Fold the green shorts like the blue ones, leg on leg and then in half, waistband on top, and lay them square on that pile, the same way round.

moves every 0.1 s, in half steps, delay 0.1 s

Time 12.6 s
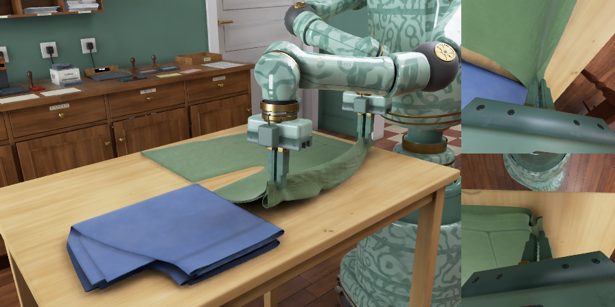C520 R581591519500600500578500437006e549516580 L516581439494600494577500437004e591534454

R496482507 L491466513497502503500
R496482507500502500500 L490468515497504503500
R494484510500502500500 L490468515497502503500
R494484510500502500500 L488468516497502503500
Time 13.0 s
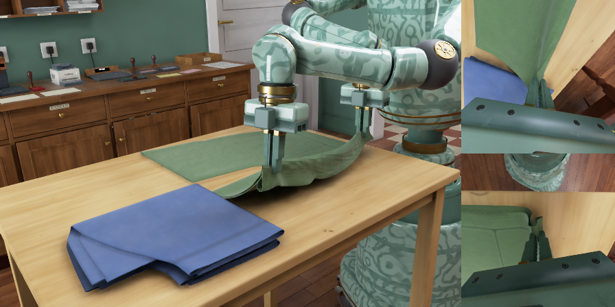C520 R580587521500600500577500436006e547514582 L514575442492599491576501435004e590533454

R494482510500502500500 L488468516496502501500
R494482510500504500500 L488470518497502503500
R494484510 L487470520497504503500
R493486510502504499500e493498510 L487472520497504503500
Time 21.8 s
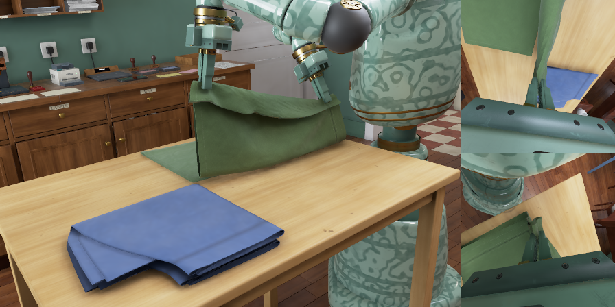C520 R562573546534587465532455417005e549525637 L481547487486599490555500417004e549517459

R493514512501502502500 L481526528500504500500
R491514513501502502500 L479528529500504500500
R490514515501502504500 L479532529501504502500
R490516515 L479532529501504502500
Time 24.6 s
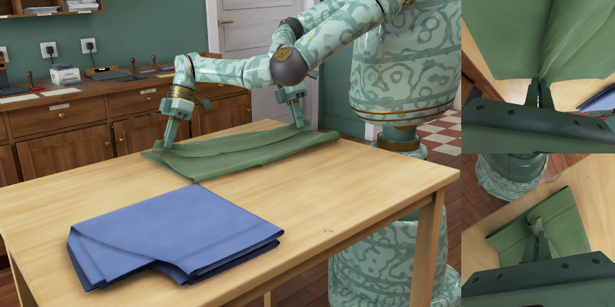C520 R547596567520593470531465412005e553530652 L450594529466587465544482412004e531539509

R496508507 L488516518495500505500
R499502502 L497504505499500502500
hold
hold
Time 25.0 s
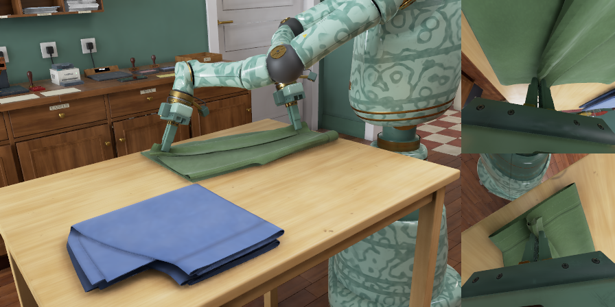C520 R547596567520594471531466411005e553530652 L449595530465587464544482412004e531538513

hold
L500500500
R501500502 L499500502
R495502505501500502500 L496504507497500505500
R493504510501498502513 L493506512496500509514
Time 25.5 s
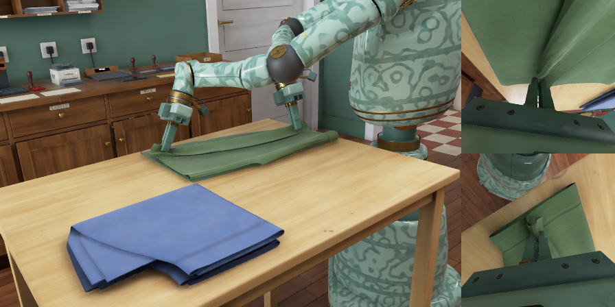C520 R546597568520594471531466411005e553530652 L449596531464586464544482412004e530538514

R490504515505498505500 L492504517501500510500
R491500519510496507522 L490500517503502510526
R493498519513496509500 L492498517503502510500
R491498519512496507500 L493498519503500510500
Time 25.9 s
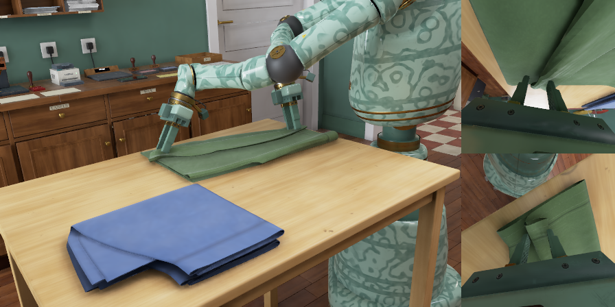C520 R544597572516596478535474410036e552527652 L447596535457583465545486412036e531539515

R487498522513496509500 L490498524505500509500
R486498525513494509504 L486498525505500509504
R487498527511494509500 L484498525505502511500
R487498522509494510500 L487498522503502510500
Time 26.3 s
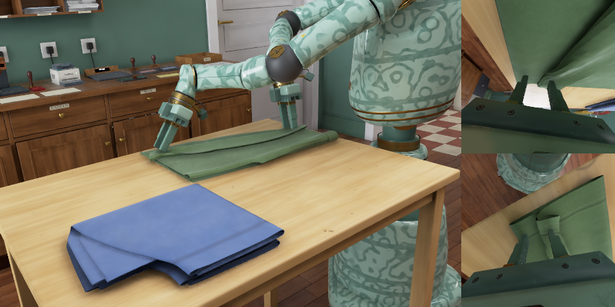C520 R541597577511598486539483410040e550523652 L444596539452581467546491412040e530539518

R494498514 L493498512502500506500
hold
R500500500
hold
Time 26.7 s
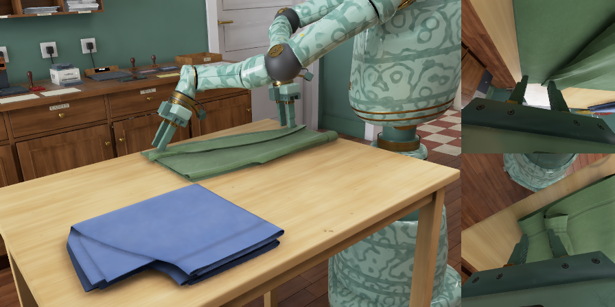C520 R540597578508599488541486410040e549522652 L443596541450581468546493412040e530539520

hold
hold
R494500510505500503500 L494500510501502504500
R489502520508498506500e502496506 L489502520502502508500
R486504525508498508500 L487502527502502508500
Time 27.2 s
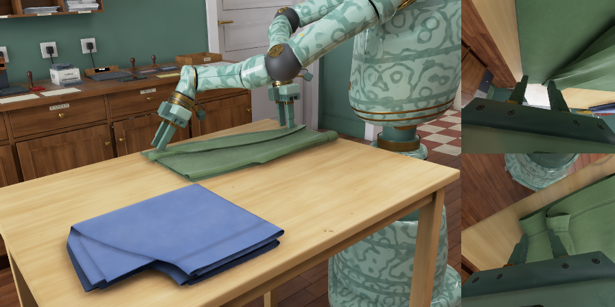C520 R539597580507599491542489410040e549521653 L442596542448579469546495411040e530538521

R487504527507498509503 L487502527502502508503
R486496523508498506500 L489494522501502510500
R486486518507498504500 L492486517501502510500
R488482516509498504500 L496484516500502508500
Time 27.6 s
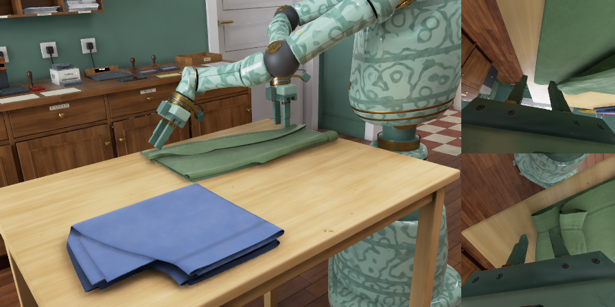C520 R536596585502600497543497410043e549519654 L439595548442576470545499410043e530537525

R488480516509498504503 L497482513500500506503
R490476509505498503500 L503476512501500504500
R492470502 L508470506
R494468500 L513468503501500498500
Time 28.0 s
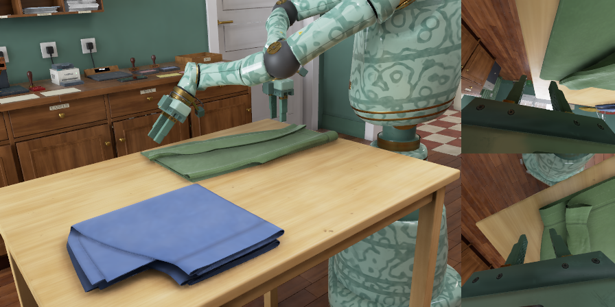C520 R534592587500600500544500410046e548514654 L440591550440575471544500410046e530538523

R494466500500500500503 L514468504501500498503
R494468500 L516468504e498500480
R494468500 L515468502501500498500
R495468497 L513468503
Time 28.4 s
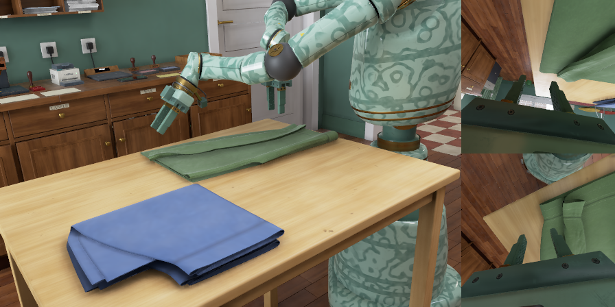C520 R532585587500600500544500410049e547510654 L443584550441576471544500410049e530538519

R494468500 L511470503
R496480499 L509482504499500498500
L504492501
hold
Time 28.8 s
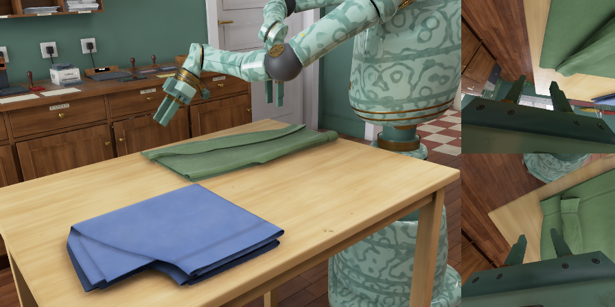C520 R531581587500600500544500410049e546507654 L445580551443577472544500410049e530538518

hold
R504500491500510500506 L509498493500514494506
R505500480500522500511 L515498487500526485511
R505498474501528502500 L518500483501532481500
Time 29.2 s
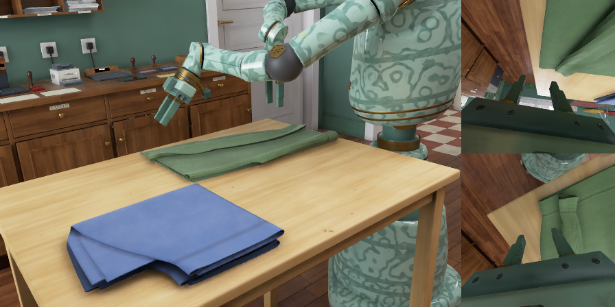C520 R531581584500600500535500406060e546507653 L446580549445580478533497406060e531539514

R505498474501528502505 L518498483501534481505
R506500476500526500500 L520498484501534481500
R506500476500526500505e499518482 L520500484501532481505
R506498476500528500500 L520500482501532481500
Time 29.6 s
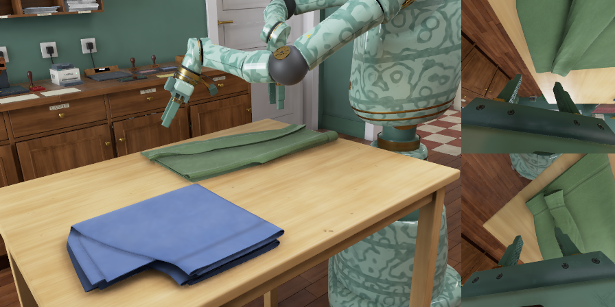C520 R532581580500600501519501402070e546510648 L450580546451587490511495401070e532538505

R504498476500528500505 L520498482501532481505
R506498476500526500500 L520496482501534483500e501484466
R506500476499526502505 L520498482501534483505
R506500476499526502500 L520498482501532481500
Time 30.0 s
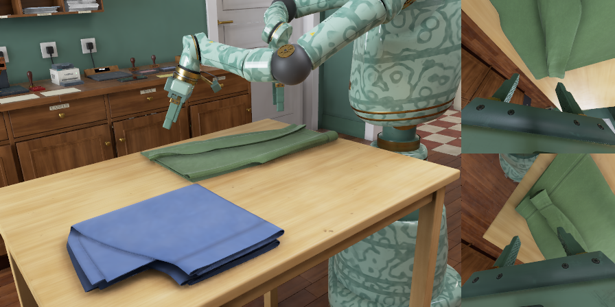C520 R533581574499600500496500400080e546512644 L454580542463593503483496402080e532536497

R506500476500528500505 L522500481499532482505
R506500476500528500500 L522498481499532482500
R506500476500526500505 L522498481501532481504
R506502476500526500500 L521502480498534484500
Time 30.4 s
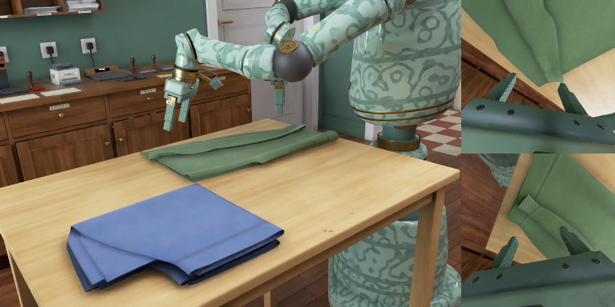C520 R534581569500600501479501402090e546514639 L458580539476597509463499407089e532534494

R506508476500528500504 L521508480493534490504
R506510476498528501500 L521512480492534494500
R508510475498528501504 L521512480494536493505
R507510473500528500500e506522476 L523512479493536491500
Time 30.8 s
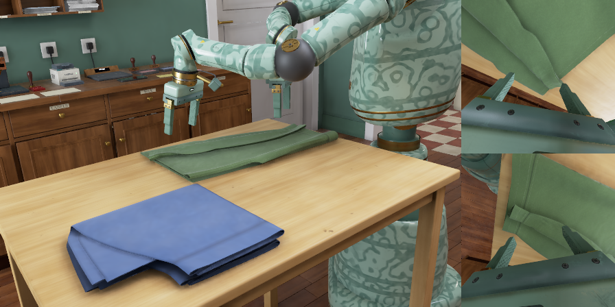C520 R535583564500600500459500409098e546517634 L462582534484598510440498420098e533534491

R507510473501528502504e508522475 L523514479493534491504
R506510476501528502500 L521514478492534494500
R506508476500528500504 L521510478492534494504
R508510475500528500500 L523512479492536492500
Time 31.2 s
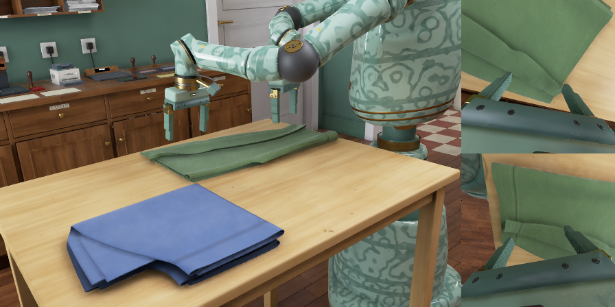C520 R536585558500600501439501421106e548521629 L467585529492599507420498441106e534534489

R508510475498528501504 L521512480493536491504
R506510476498528501500 L521512478494536493500
R506514476500528500500 L521514478492534494500
R509534479501524502500 L517536481492532494500
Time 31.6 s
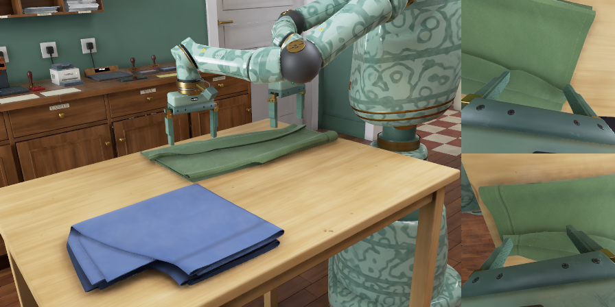C520 R537589553500600501424500435110e550524623 L472588524498600503407499464110e535534487

R508554485501520502500 L513556486493528496500
R505554495 L507552494495516497500
R502538499498504501500 L503534497
R501518502e509518502 L502516499498500501500
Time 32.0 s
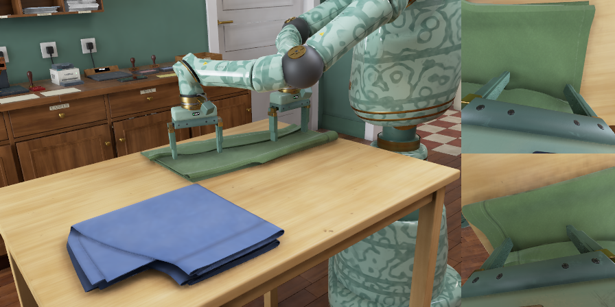C520 R538598551500600500420500441110e553530620 L473598523501600500404501473110e536537489

R500506500
hold
hold
hold
hold
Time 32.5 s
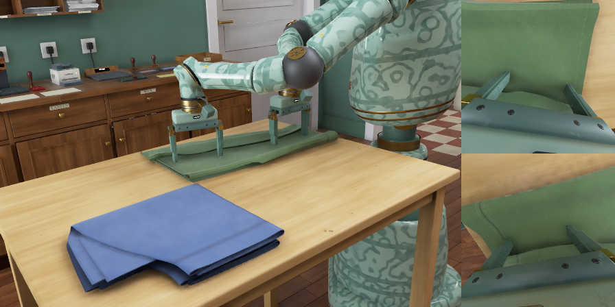C520 R538599551499600500420500440110e554531621 L473598523500600500404500473110e537538489

hold
R498498501
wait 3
R496500509 L494498510
R490500517 L487498520
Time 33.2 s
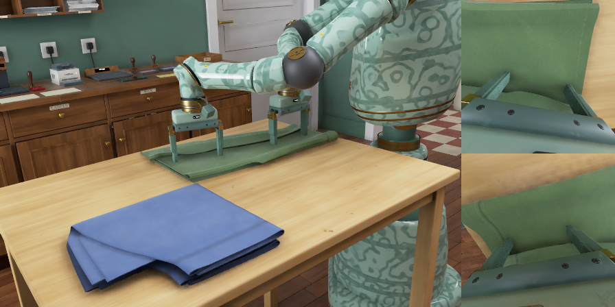C520 R537599553499600500420500440110e553531621 L472598524500600500404500473110e536538490

R486498523499502498500 L483498528
R485498521 L485500527501498502500
R485500521 L484498523
R485500521500502500500 L486498523
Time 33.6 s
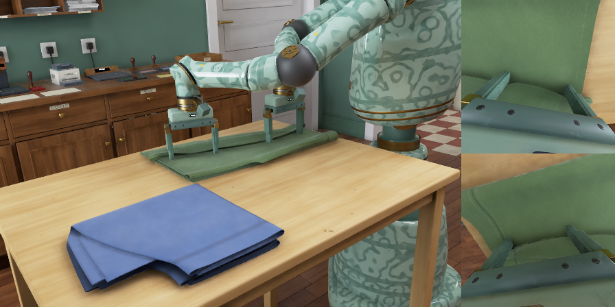C520 R534599556500600500419500441110e552530625 L469598529500600500404500472110e533537496

R484498523500508500500 L486498525502496501500
R484496525500512500500 L484496525504494501500
R484494525500514500500 L484494525507494502500
R482494526500514500500e491486519 L484496523507494502500
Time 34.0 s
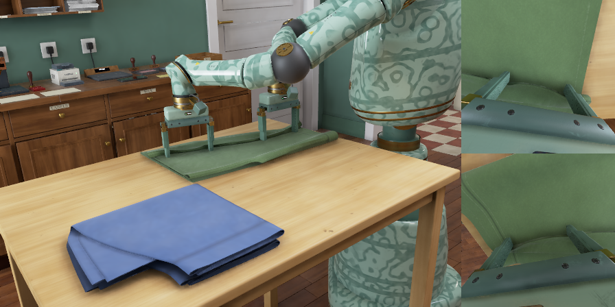C520 R531598562500600500415500447110e552530629 L465598534499600503405500469110e531536501

R484494523500514500500e490484517 L484496523507494502500
R486496523500514500500e494492516 L486494523505494503500
R490496515 L492496517
hold
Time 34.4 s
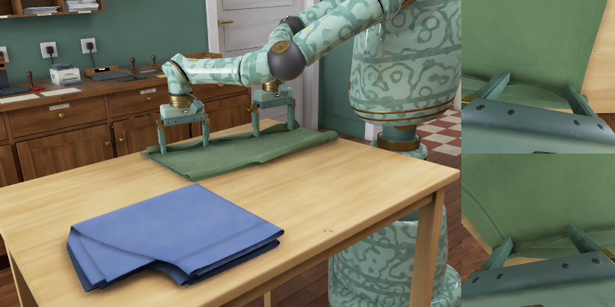C520 R527597566500600500411500455110e550528633 L463597539498600506406500465110e530535505

hold
R502500499
hold
hold
R502500499
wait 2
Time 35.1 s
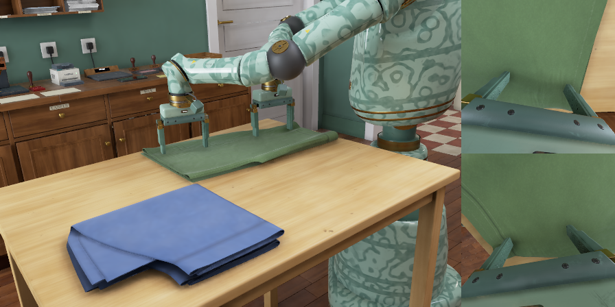C520 R528597566500600500411500455110e550528633 L463597538497600506406500465110e530535505

hold
R508474508500504500500 L511474503
R515448517500508500495 L524450510502504499495
R523446529498512501500 L540444516502506499500
R530460539496516499495 L550456521500508500494
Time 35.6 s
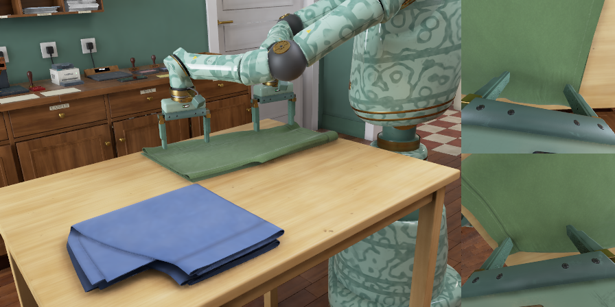C520 R530591568500600499409500458105e549524638 L466591540497600507406500467105e531535500

R534468547496518499500 L555462524500508500500
R536472548496518499493 L557464526502510499494
R536480548496518499500e514510565 L568474527501510498500
R536490548495520497493 L577486530499512498493
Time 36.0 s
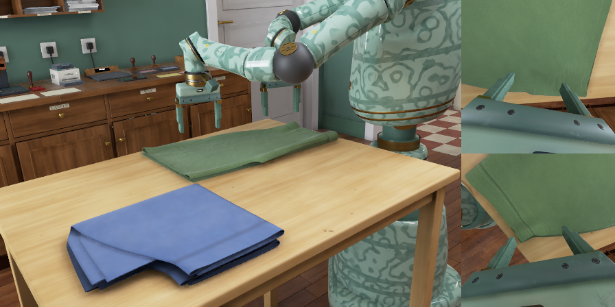C520 R538584579499600495404498472093e550524652 L479583545497600507403499474093e534536493

R536498548495520497500 L582494535499514498500
R536498548496518499494 L582494535501514498493
R539498549496518499500 L585494537501512498500
R536498548496520499493 L582494535502512499494
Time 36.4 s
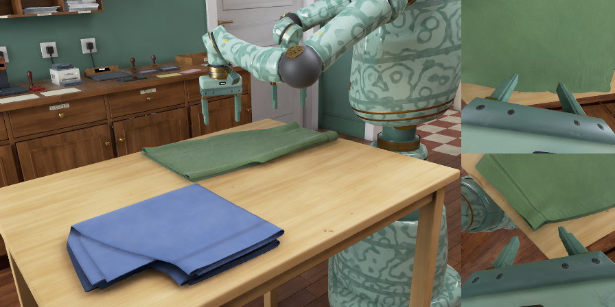C520 R545583589499600491401498486080e556527665 L496581552498600508401499483079e537538488

R536498548496520499500 L582496535502514499500
R536498548495520497494 L584496535501514498493
R536496548495518497500 L582494535499514498500
R536498548496518499495 L585494537499514498495
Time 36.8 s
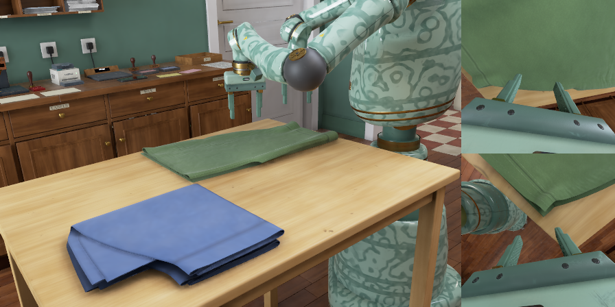C520 R553582599499599488400499500067e564529677 L513581559499600508400499493066e538539488

R527500538496514501500e541510543 L585498537502514499500e504514515
R520500528498510499495 L589504537502514499495e506520521
R519502522498508499500 L592508539501514498500e504522528
R517502522498510499495 L589508537499514498495e499520534
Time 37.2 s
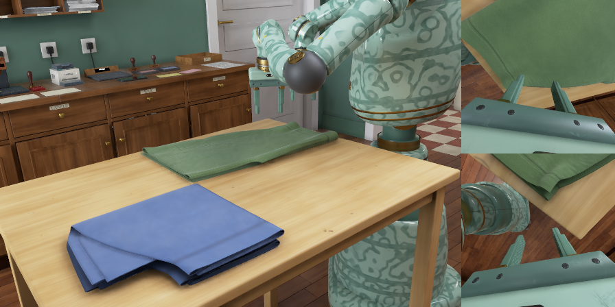C520 R558582605498599485400499508057e571531685 L529581566499600509400499502056e539542492

R517502522498510501500 L590506539500514500500e499520540
R517502522498508501494 L590504539502514499495e500520544
R517502522498508499500 L592506539502516499500e501520549
R514502521498508499500 L584506535499514498500e501518549
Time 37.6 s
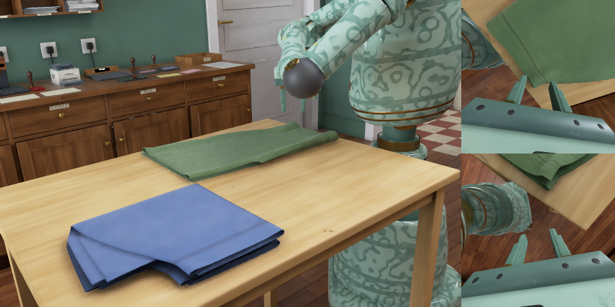C520 R561583610497599484401499515046e577531690 L548583574500600509401499512046e539546501

R510500512 L552504521499508498500
R505500503 L521500507
L502500499
R500500500
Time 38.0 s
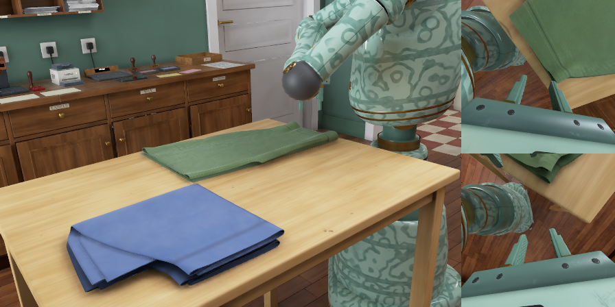C520 R563583612497598483402500518046e579531692 L557583578501600509401500517046e539548505

hold
B501499506
B502497516
B503494528
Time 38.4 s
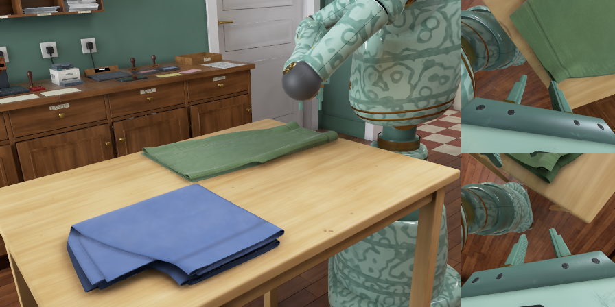C520 R562583611497598483401500516046e576531692 L556583577501600509401500515046e540548504

B504492538
B505489548
B506488558
B507486565
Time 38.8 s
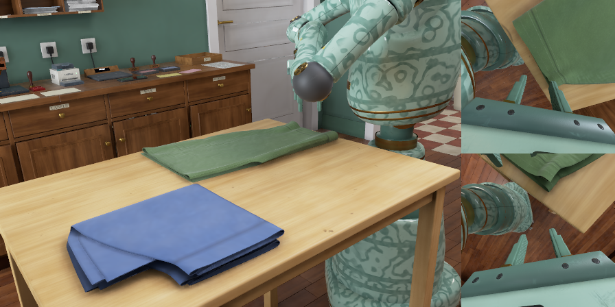C520 R557583608499598483400500505046e560531688 L555584573500600509400500504046e549548498

B508485572
B509484577
B509484580
B509483581
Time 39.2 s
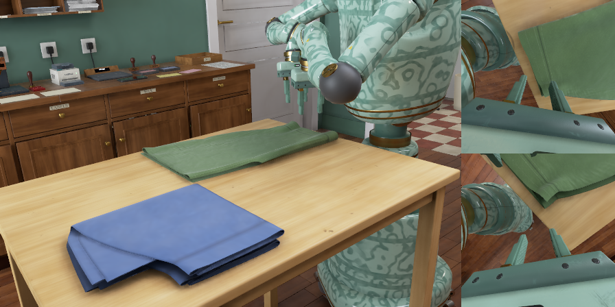C520 R549583599503598483401500483046e534531678 L555584565498600509402500482046e565548490

B509483581
B509484580
B509485576
B508486569
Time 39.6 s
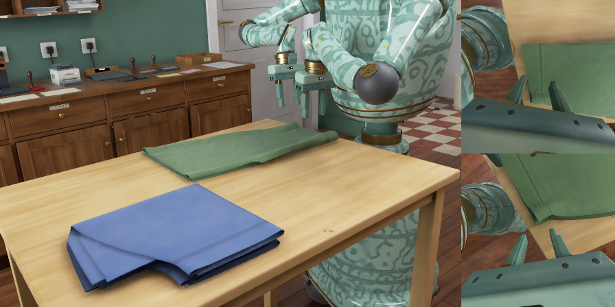C520 R542583588507598484408500461046e510531661 L556584556496600508408500460046e584548485

B507486563
B506488554
B505491545
B503493533
